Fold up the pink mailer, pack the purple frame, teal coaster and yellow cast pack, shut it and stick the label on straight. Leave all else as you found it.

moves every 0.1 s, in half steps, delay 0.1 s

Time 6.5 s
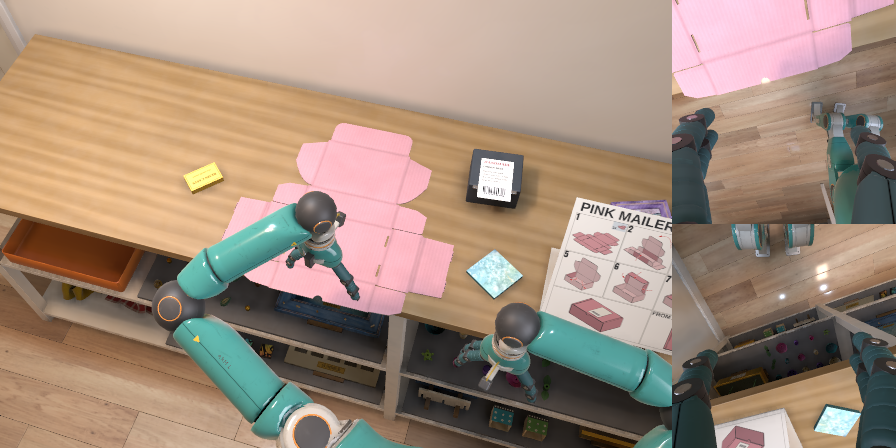C558 R565834368500600500416500555126t500425646i512574647m488574647e631788335 L484822417500600500583500444126t500575645i512426647m488426647e421790387

hold
R500496500 L500496500
R500486500e498504504 L500486500e500498506
R500472500e496500506 L500472498e500490506
R500462500e494488504 L500462500e502480506
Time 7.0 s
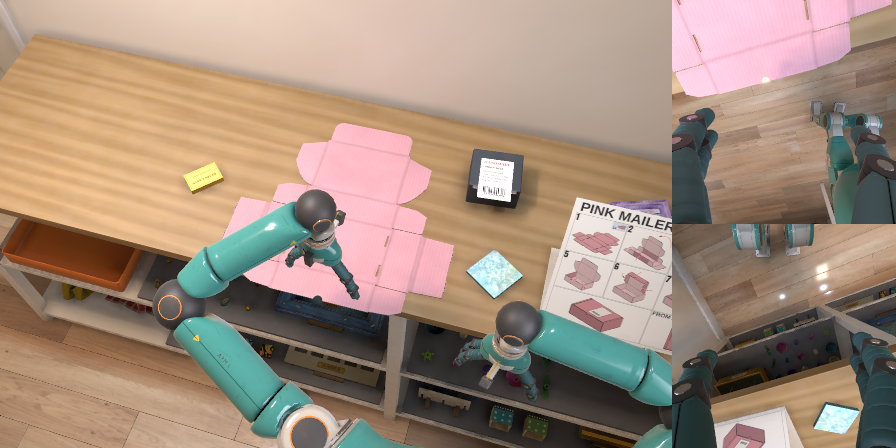C558 R565831369500600500416500555126t500425646i512574647m488574647e631787336 L484818416500600500583500444126t500575645i512426647m488426647e421789387

R500454498502500500500e494480502 L498456500500500500500e504476506
R500456498e494476500 L500456500e502472504
R500462500500500498500e494474500 L500462498e500466500
R500462502e494468498 L500462500e498462498
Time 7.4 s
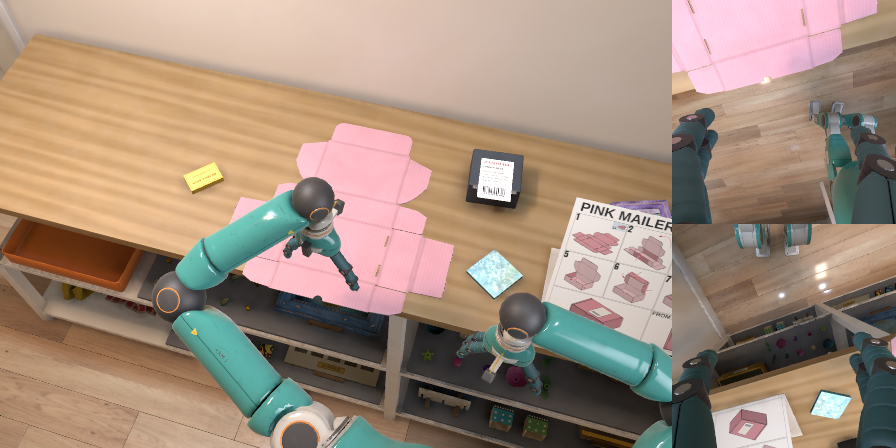C558 R565821368501600501416500555126t500425646i512574647m488574647e630782336 L484808416500600500583500444126t500575645i512426647m488426647e422783388

R500460500e496464494 L500460500502500500500e498456496
R500456498e495460492 L502454498e498452494
R498452498502500500500e493458492 L500452498e497448492
R498456500e493460490 L500456500500500498500e497448490
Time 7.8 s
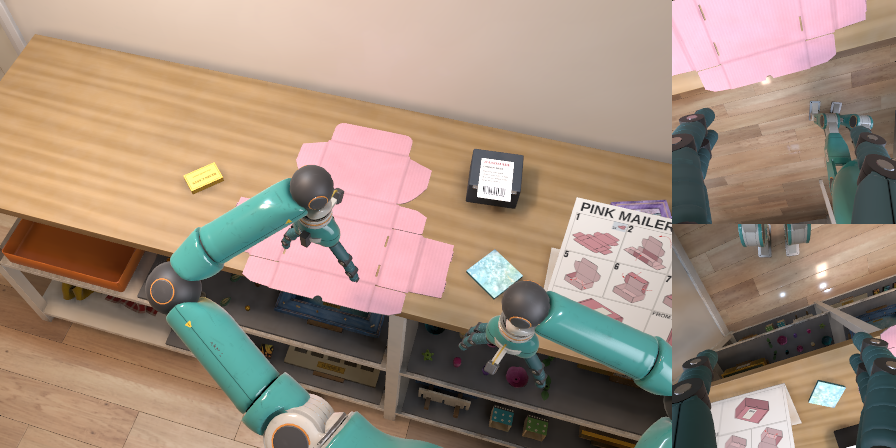C558 R565811368501600502416500555126t500425646i512574647m488574647e628773335 L484798416500600501583500444126t500575645i512426647m488426647e422772387

R500458500e493460488 L500458500e495448488
R500460500e493460487 L500460500e497446488
R500460500e491460487 L500458498e497442486
R500462498e491462485 L500462498e497440484
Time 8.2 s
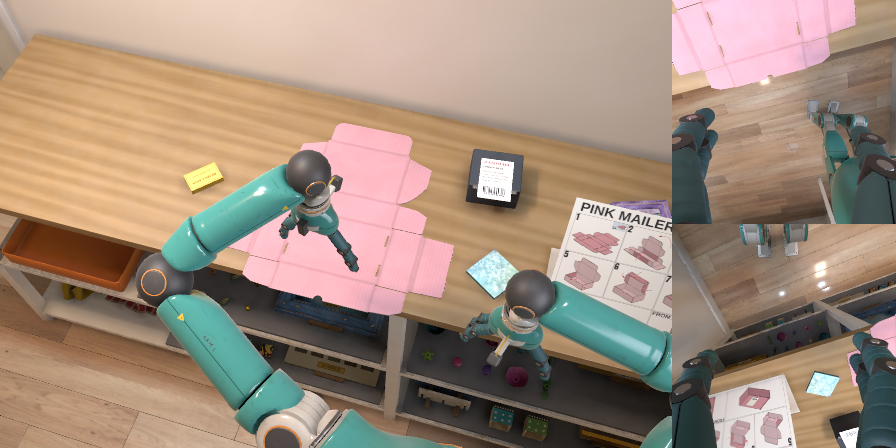C558 R565801368501600502417500555126t500425646i512574647m488574647e627765332 L484789416501600501583500444126t500575645i512426647m488426647e421760384

R500462498e491462483 L500464500e497436482
R500466500e488466481 L500466502e498430478
R502476502e486472477 L502474502e500420472
R502490502498500500500e489486483 L504486502498500502500e504430476
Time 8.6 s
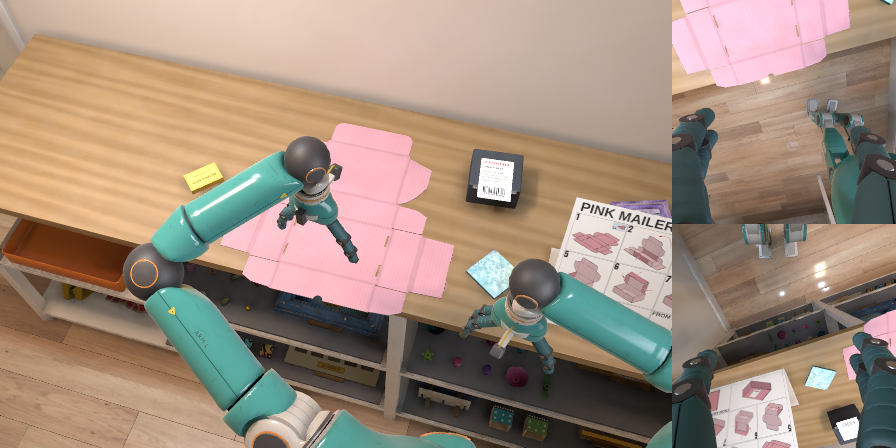C558 R565794368501600502417500555126t500425646i512574647m488574647e624757328 L484782416501600501583500444126t500575645i512426647m488426647e421744380

R502504502496500502500e496506494 L502500504e507462487
hold
L500500502
hold
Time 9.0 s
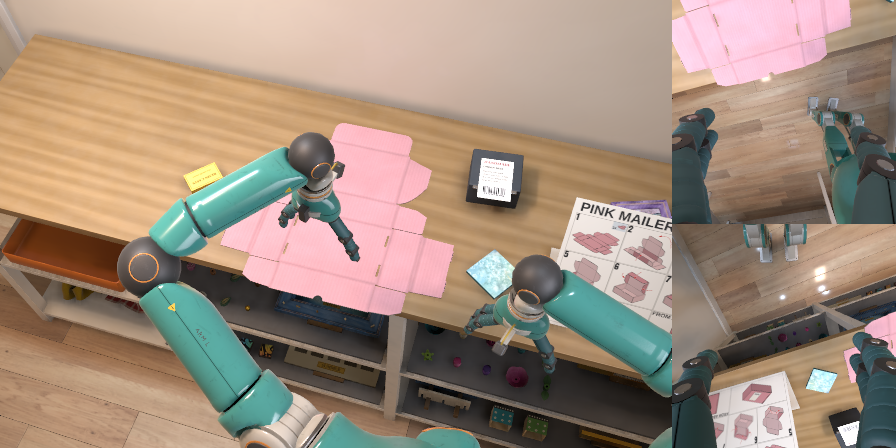C558 R565795369500600500417500555126t500425646i512574647m488574647e624758327 L484782417500600500583500444126t500575645i512426647m488426647e422739378

hold
E498500
E484499
E464499
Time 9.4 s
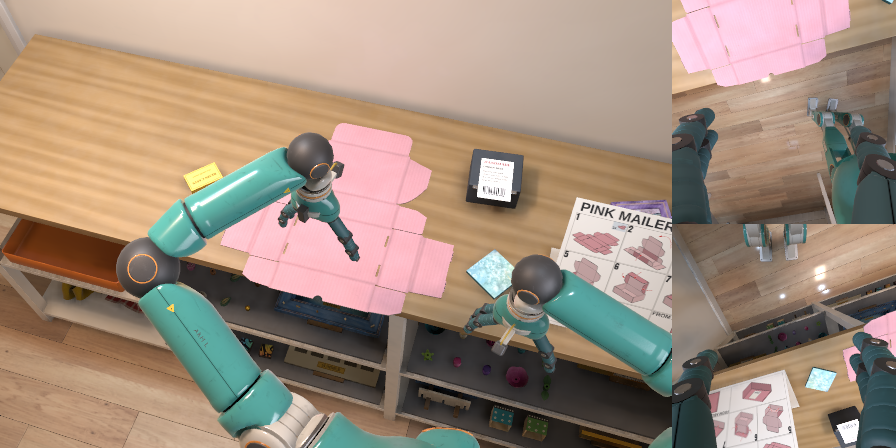C558 R565795368500600500417500555126t500425646i512574647m488574647e624758327 L484782417500600500583500444126t500575645i512426647m488426647e422739378

E451498
R500498500 E457498
hold
hold
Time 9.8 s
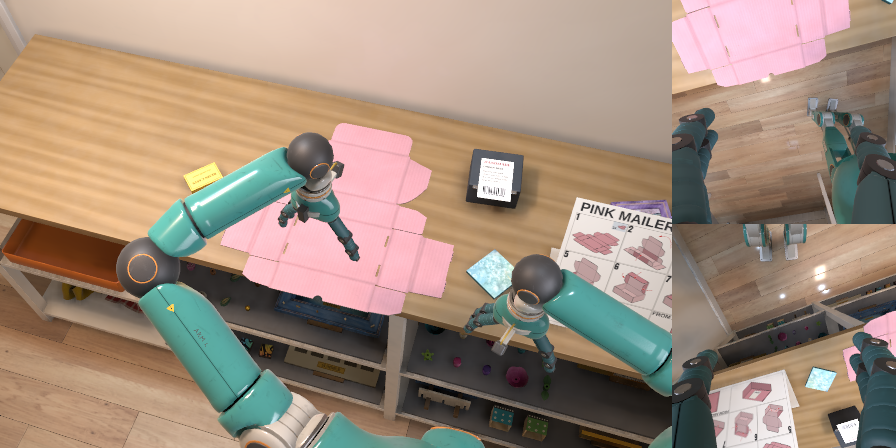C558 R565794368500600500417500555126t500425646i512574647m488574647e624758327 L484782417500600500583500444126t500575645i512426647m488426647e422739378

hold
hold
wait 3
E510500
E535500
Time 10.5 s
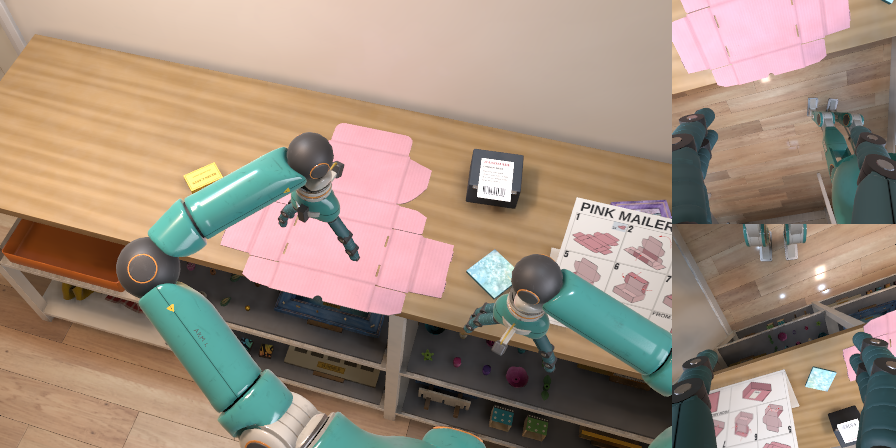C558 R565794369500600500417500555126t500425646i512574647m488574647e624758327 L484782417500600500583500444126t500575645i512426647m488426647e422739378

E568500
E595500
E606500
E597500
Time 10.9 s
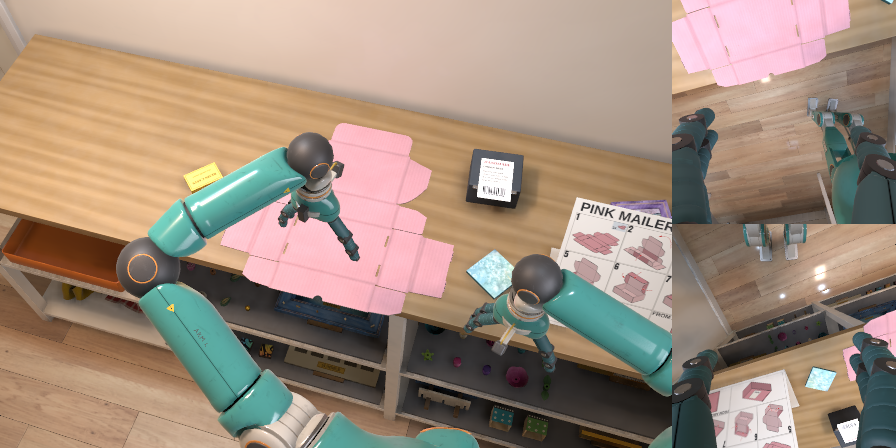C558 R565794369500600500417500555126t500425646i512574647m488574647e624758327 L484782417500600500583500444126t500575645i512426647m488426647e422739378

E569500
hold
hold
hold
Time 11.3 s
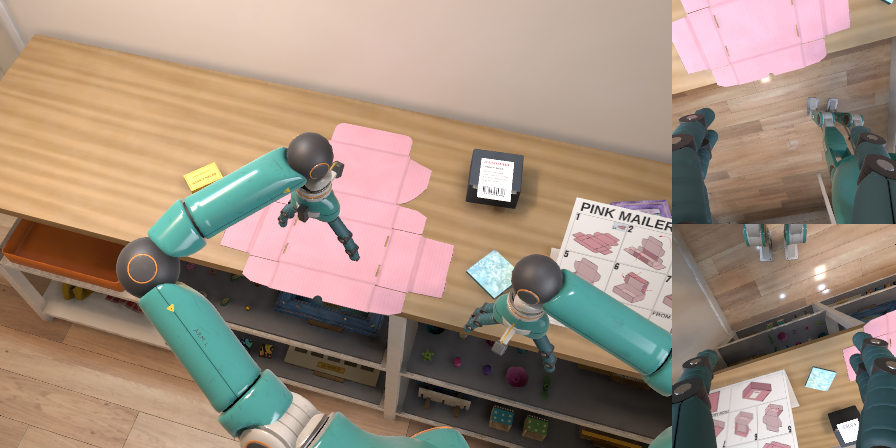C558 R565794369500600500417500555126t500425646i512574647m488574647e624758327 L484782417500600500583500444126t500575645i512426647m488426647e422739378

hold
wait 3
B500501500
B500504502
B500507504
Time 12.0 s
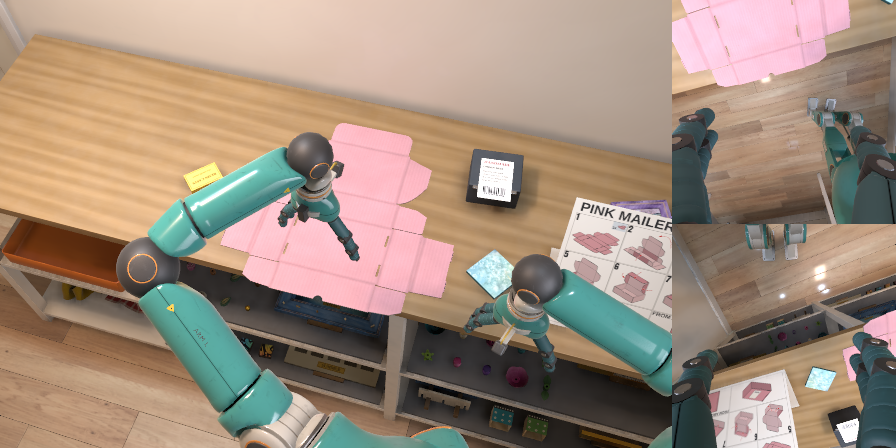C558 R565794369500600500416500555126t500425646i512574647m488574647e623758327 L483782417500600500583500444126t500575645i512426647m488426647e421739378

B499511505
B499514506
B499517508
B499521510
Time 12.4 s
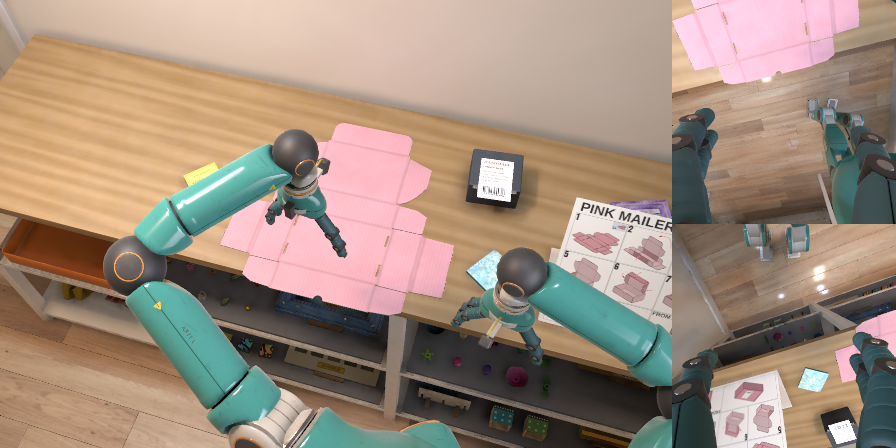C558 R558794373500600500415500553126t500425646i512574647m488574647e617758332 L476782419500600500584500446126t500575645i512426647m488426647e414739379

B499524511
B499526512
B498529513
B498531515
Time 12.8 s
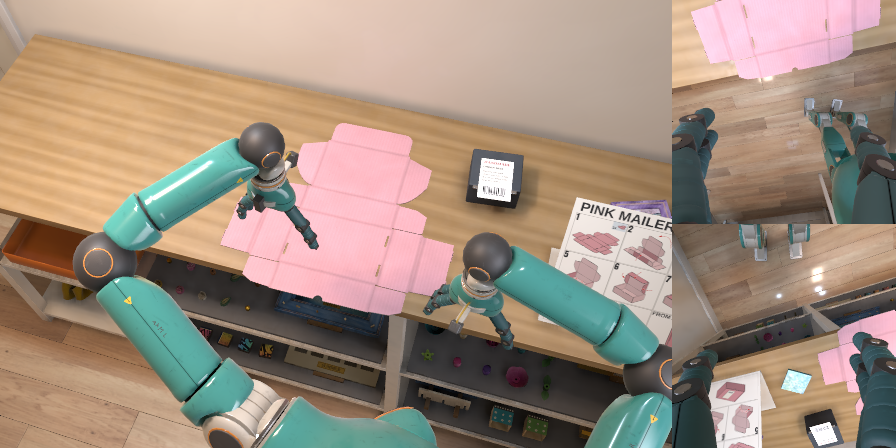C558 R545794380500600500413500550126t500425646i512574647m488574647e605758342 L461782423500600500586500449126t500575645i512426647m488426647e401739381

B498533516
B498534516
B498536517
B498537517
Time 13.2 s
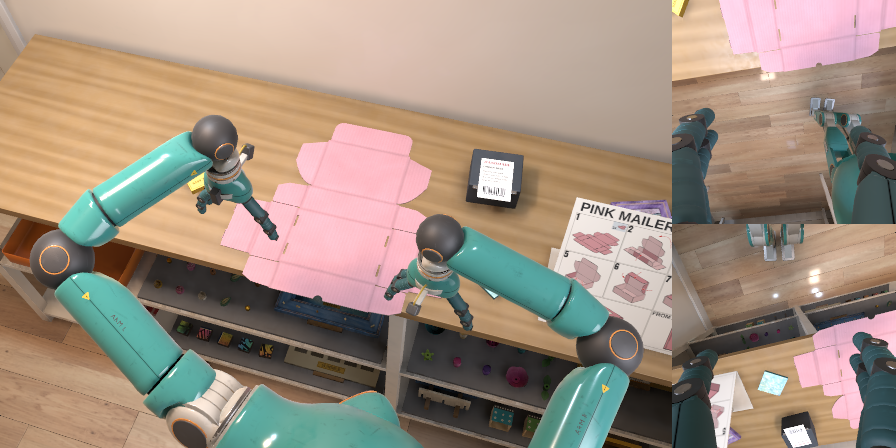C558 R527794389500600500411500546126t500425646i512574647m488574647e589758354 L441782428500600500589500454126t500575645i512426647m488426647e383739382

B498538517
B498538518
B498538518
B497538518
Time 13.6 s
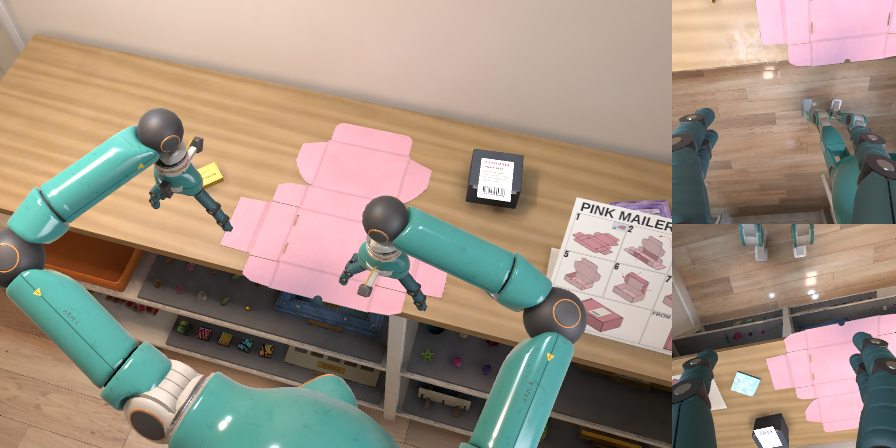C558 R506794398500600500409500541126t500425646i512574647m488574647e571758366 L418782432500600500591500459126t500575645i512426647m488426647e363739383

B497537517
B498535517
B498534516
B498533516
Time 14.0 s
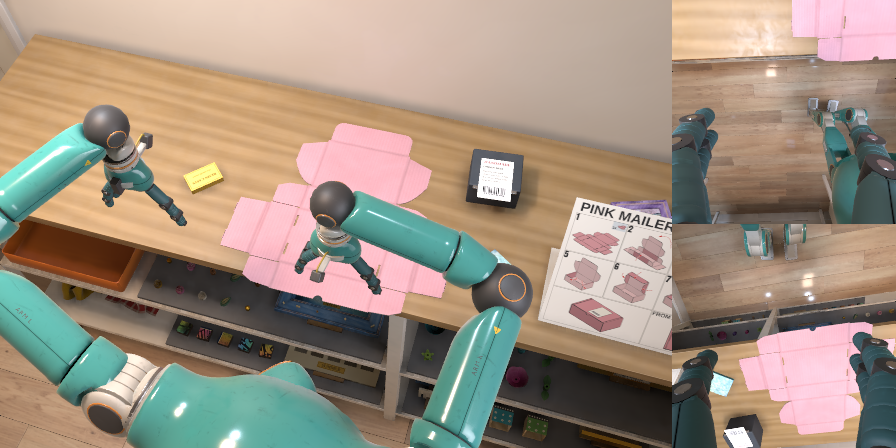C558 R487794405500600500407500536126t500425646i512574647m488574647e553758376 L397782434500600500593500463126t500575645i512426647m488426647e344739383

B499532515
B499529514
B498526512
B498524511
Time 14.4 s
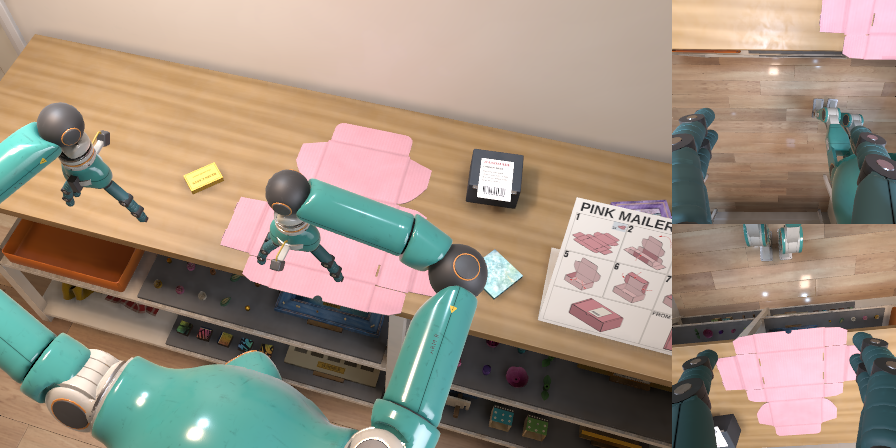C558 R470794410500600500405500532126t500425646i512574647m488574647e538758384 L379782435500600500595500468126t500575645i512426647m488426647e329739382

B499521510
B500518508
B500515507
B499511505
